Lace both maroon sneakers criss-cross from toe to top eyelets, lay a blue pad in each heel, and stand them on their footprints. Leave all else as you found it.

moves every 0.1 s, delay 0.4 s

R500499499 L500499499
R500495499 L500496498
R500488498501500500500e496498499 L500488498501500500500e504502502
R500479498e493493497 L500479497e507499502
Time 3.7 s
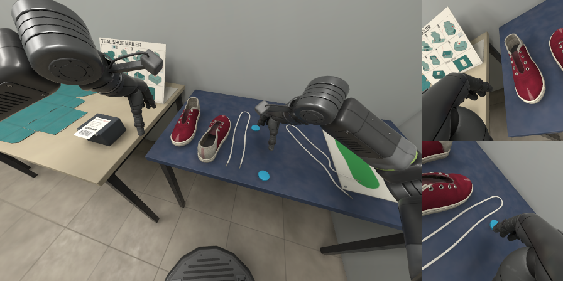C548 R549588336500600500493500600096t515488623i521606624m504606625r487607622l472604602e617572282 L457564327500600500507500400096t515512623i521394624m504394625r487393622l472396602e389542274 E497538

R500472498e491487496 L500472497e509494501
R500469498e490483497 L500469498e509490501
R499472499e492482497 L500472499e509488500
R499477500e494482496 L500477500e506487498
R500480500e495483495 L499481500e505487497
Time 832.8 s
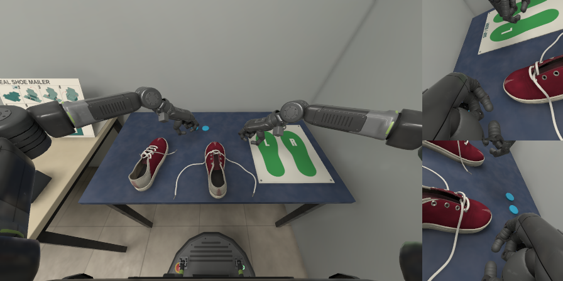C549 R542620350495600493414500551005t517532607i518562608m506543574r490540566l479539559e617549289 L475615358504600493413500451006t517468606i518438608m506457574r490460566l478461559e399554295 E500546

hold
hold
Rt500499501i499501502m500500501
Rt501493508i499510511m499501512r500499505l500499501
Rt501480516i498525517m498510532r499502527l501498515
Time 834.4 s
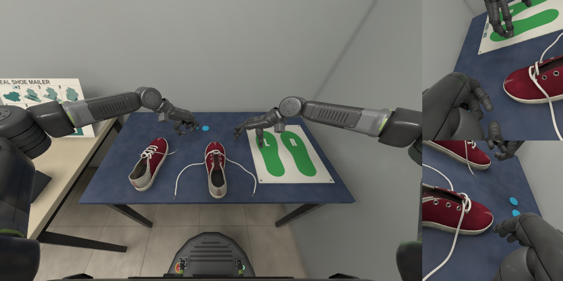C549 R542619352496600492411500545096t515488623i521604625m504606625r487605622l473600605e616551291 L475615358504600493413500451006t517468606i518438608m506457574r490460566l478461559e399554295 E500546

Le502530498
Le504530498
Le506530498
Le508530498
Le510530498
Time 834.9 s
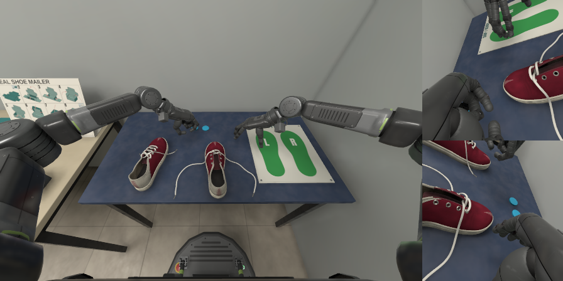C549 R542619352496600492411500545096t515488623i521604625m504606625r487607622l472601604e616550291 L476614357504600493413500451006t517468606i518438608m506457574r490460566l478461559e398562295 E500546

Le513530498
Le515530498
Le517529498
Le519529498
Le521527498
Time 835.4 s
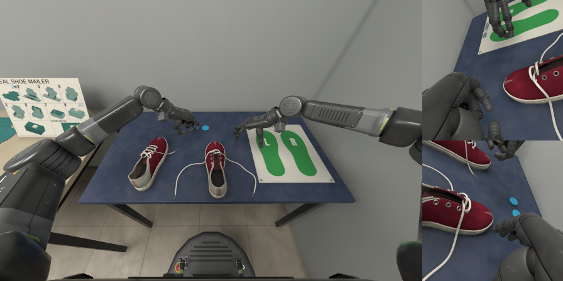C549 R542619351496600492411500545096t515488623i521604625m504606625r487607622l472601604e616550291 L475614357504600493413500451006t517468606i518438608m506457574r490460566l478461559e401576293 E500546

Le524526498
Le526525498
R495498500499500501500 L499499498500499500500e521521497
R486496503496500502500 L499500495500496500500
R477493506493500504500 L498500493500492499500
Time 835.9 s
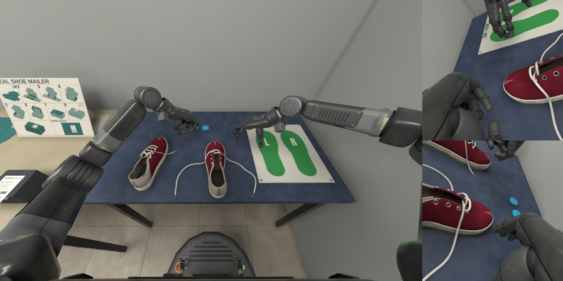C549 R542619351496600492411500545096t515488623i521604625m504606625r487607622l472601604e616550291 L475614357505600493413500451006t517468606i518438608m506457574r490460566l478461559e409591291 E500546

R470492508491500505500e477502520 L496500491500488498500
R471493507491500505500 L496501489501485497500
R476494506492500504500 L496501486501483496500
R485496503 L496502484501481496500
R494497500498501501500 L496501484500481496500
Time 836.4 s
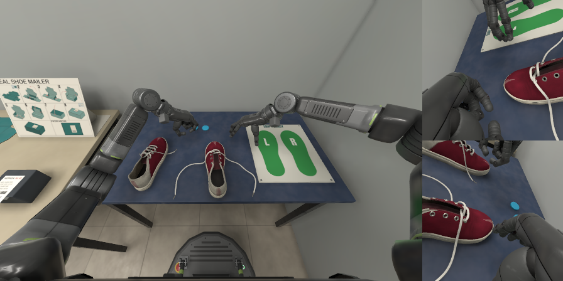C549 R535617353492599485411500545096t515488623i521604625m504606625r487607622l472601604e612551294 L475614356506600493417501445006t517468606i518438608m506457574r490460566l478461559e416600289 E500546

L496501485500481496500
L497502485500481496500
L496502485500480496500
L496502485500480496500
L496502485500481497500
